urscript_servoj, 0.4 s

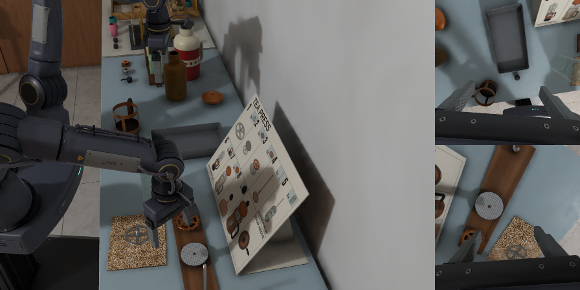R joints 11 35 18 86 -33 66 61, 518 -237 123, -1 0 -100, -66 -75 0, 89. L joints -19 12 -9 86 -18 86 11, 434 232 301, 0 0 -100, 0 -100 0, 110. Torso joints 457. Base. Camera 657 -877 912, -4 78 -63, 100 6 1
servoj([0.1938, 0.6079, 0.3104, 1.5085, -0.5810, 1.1484, 1.0641]) # right
rq_move(49) # right
servoj([-0.3235, 0.2091, -0.1569, 1.4972, -0.3129, 1.5025, 0.2005]) # left
rq_move(0) # left
set_torso([0.457])
set_base([0.000, 0.000, 0.0000])

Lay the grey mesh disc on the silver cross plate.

servoj([0.1612, 0.7495, 0.2425, 1.3923, -0.5847, 1.1009, 1.3343]) # right
servoj([-0.3248, 0.2086, -0.1564, 1.4973, -0.3136, 1.5035, 0.2024]) # left
set_base([0.000, 0.000, 0.0001])
